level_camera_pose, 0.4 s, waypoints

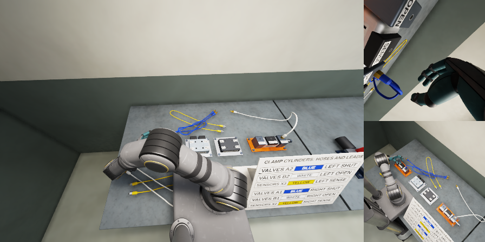R -125 543 286, 94 14 31, -32 0 95, 25, tips 13 21 105, 20 58 105, 5 58 105. Base. Camera 1542, 0 81 59, 100 0 0
R469636322594514531468500595025t500500500i500500500m500500500 B500500500

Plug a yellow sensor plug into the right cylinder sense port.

R471600320594514531468500595025t500499500i500501500
